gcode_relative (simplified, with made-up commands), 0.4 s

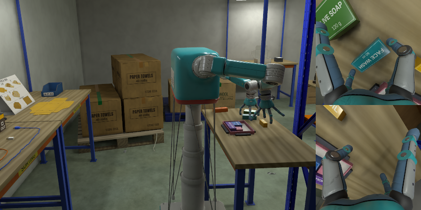R 428 -139 98, 14 -2 -99, -5 -100 1, 94, tips 0 -54 123, 93 0 111, 0 54 123, -96 0 108. L 426 166 37, 4 14 -99, 96 -29 0, 104, tips 0 59 123, 96 0 108, 0 -59 124, -93 0 111. Base. Camera -271 -1764 660, 3 96 -27, 100 -4 -3

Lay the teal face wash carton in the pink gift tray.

T1 G91 G1 X0.0 Y0.0 Z0.0 A0.0 B0.0 C0.0 S94.0
T2 G91 G1 X-0.1 Y0.2 Z-5.4 A0.0 B0.0 C0.0 S92.3
T2 M100 (thumb) 0.0 -2.8 0.0
T2 M100 (middle) 0.0 5.1 -0.1
